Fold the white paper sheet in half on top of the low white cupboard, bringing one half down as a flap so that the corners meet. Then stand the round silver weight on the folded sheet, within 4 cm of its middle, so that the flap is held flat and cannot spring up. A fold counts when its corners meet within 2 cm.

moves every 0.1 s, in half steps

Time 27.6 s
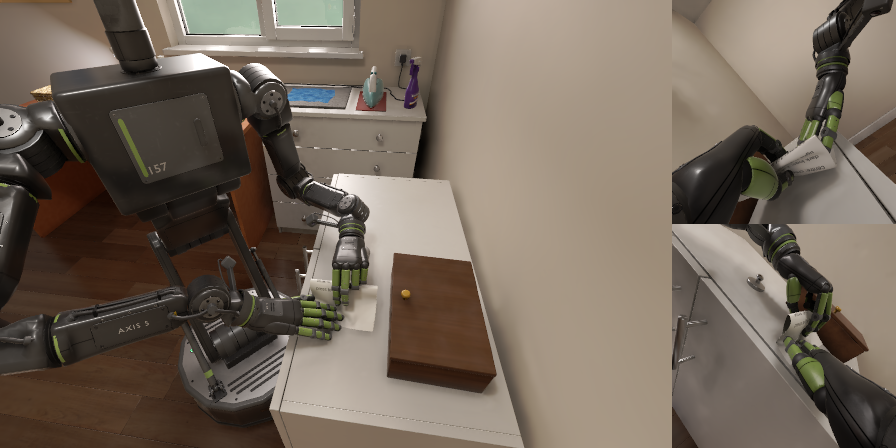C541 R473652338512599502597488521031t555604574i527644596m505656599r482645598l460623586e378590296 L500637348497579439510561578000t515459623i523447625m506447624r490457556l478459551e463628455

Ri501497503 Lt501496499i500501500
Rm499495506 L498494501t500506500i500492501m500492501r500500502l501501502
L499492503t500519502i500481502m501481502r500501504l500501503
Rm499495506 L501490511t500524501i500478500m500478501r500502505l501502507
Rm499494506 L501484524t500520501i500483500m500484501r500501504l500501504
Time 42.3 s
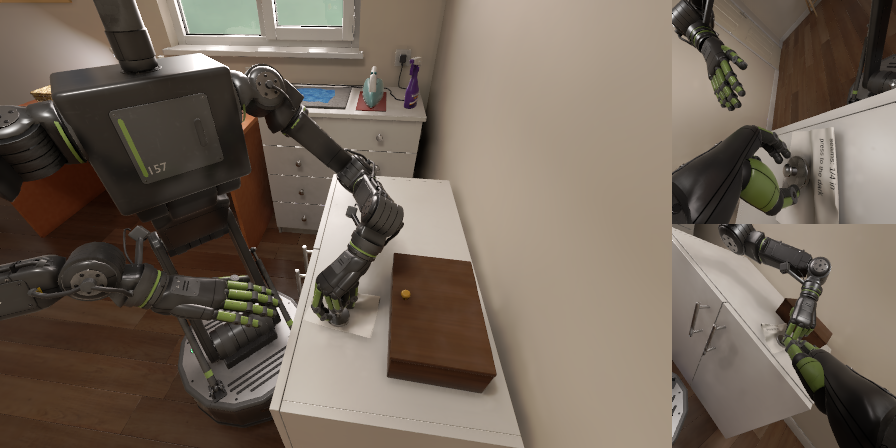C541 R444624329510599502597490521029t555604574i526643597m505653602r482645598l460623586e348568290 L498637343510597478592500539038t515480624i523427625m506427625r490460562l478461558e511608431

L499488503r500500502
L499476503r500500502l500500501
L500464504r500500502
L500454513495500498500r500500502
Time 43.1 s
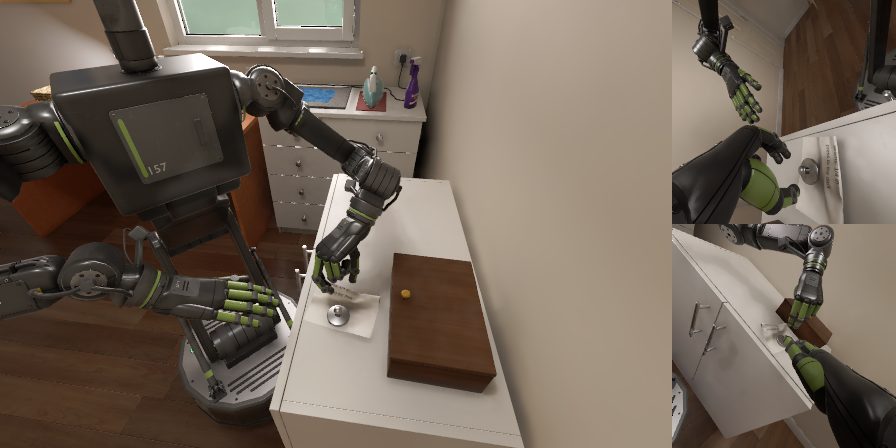C541 R444624329510599502597490521029t555604574i526643597m505653602r482645598l460623586e348568290 L500621350515593465592500540037t515479624i523427625m506427625r490460566l479461559e514603442

L504456570470500486500
L504460565470502486500
L503462559474502489500
L503470546480500492500
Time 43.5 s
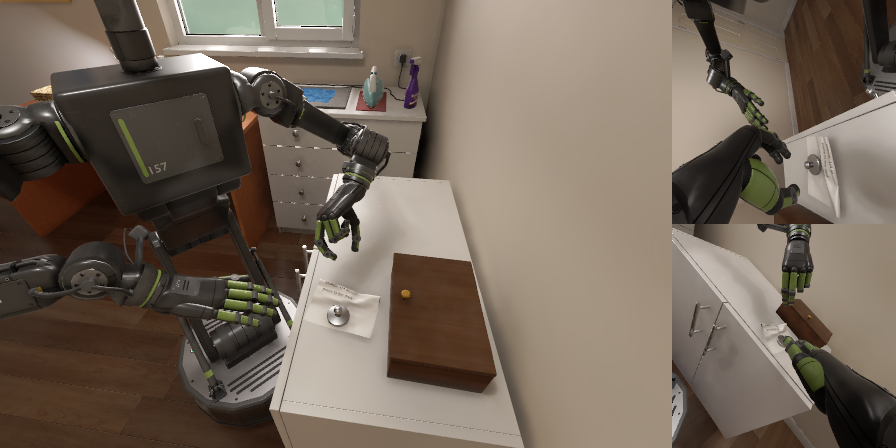C541 R444624329510599502597490521029t555604574i526643597m505653602r482645598l460623586e348568290 L501612364523581446592500539037t515479624i523427625m506427625r490460566l479461559e510598465

L501482529487500493500
L501490515494500496500
hold
hold
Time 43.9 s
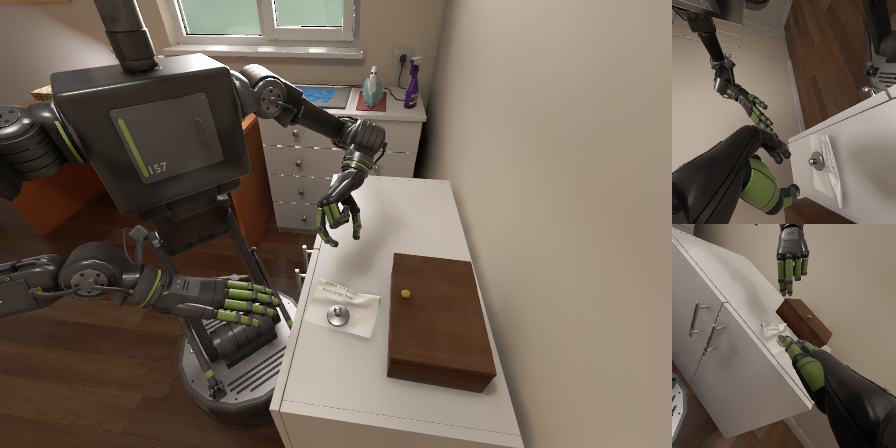C541 R444624329510599502597490521029t555604574i526643597m505653602r482645598l460623586e348568290 L502609368525577441592500539037t515479624i523427625m506427625r490460566l479461559e507597471

hold
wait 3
L497500499
hold
hold
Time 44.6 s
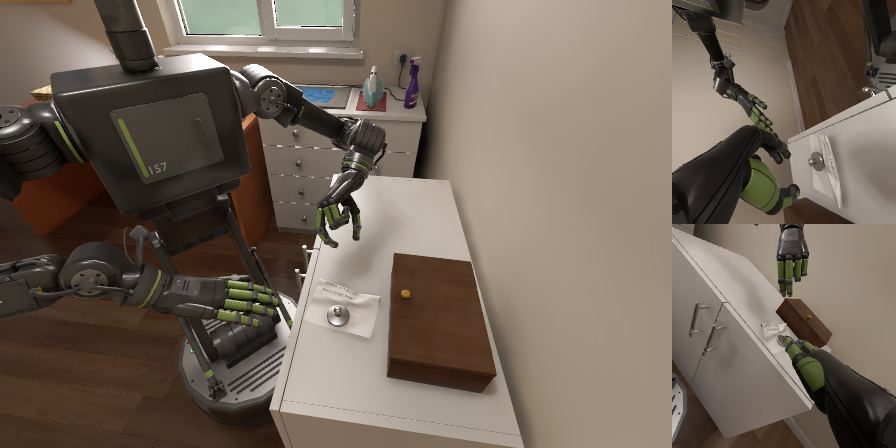C541 R444624329510599502597490521029t555604574i526643597m505653602r482645598l460623586e348568290 L502609368525577441592500539037t515479624i523427625m506427625r490460566l479461559e507597471

hold
hold
hold
hold
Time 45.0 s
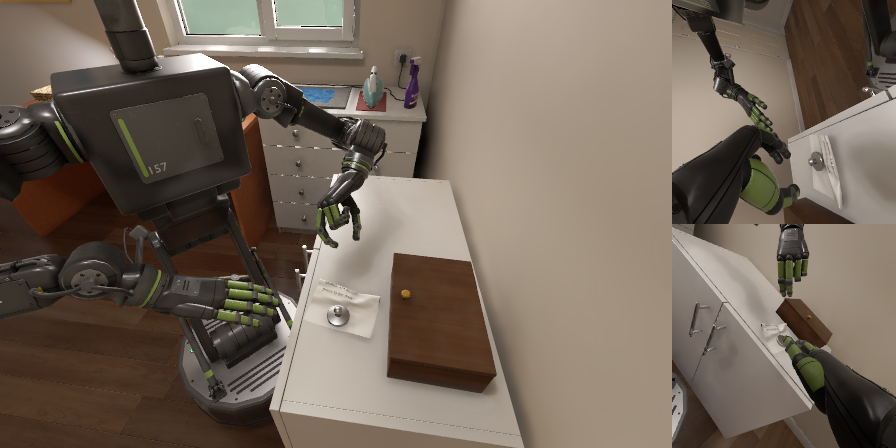C541 R444624329510599502597490521029t555604574i526643597m505653602r482645598l460623586e348568290 L502609368525577441592500539037t515479624i523427625m506427625r490460566l479461559e507597471

hold
hold
hold
hold
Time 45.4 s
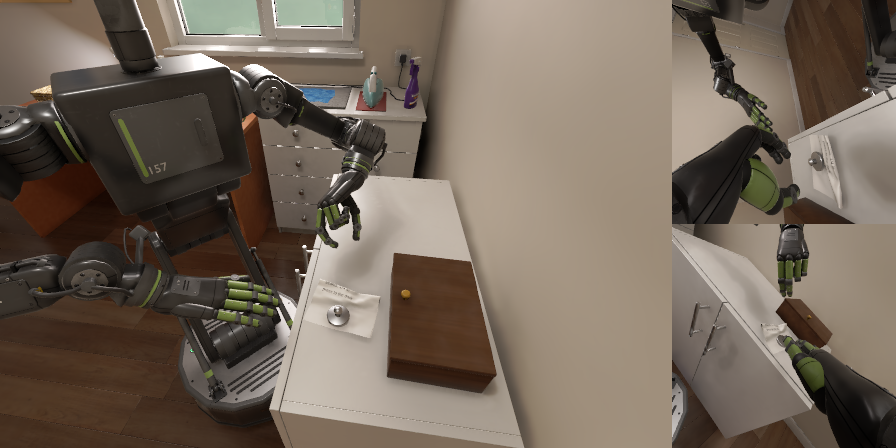C541 R444624329510599502597490521029t555604574i526643597m505653602r482645598l460623586e348568290 L502609368525577441592500539037t515479624i523427625m506427625r490460566l479461559e507597471

done
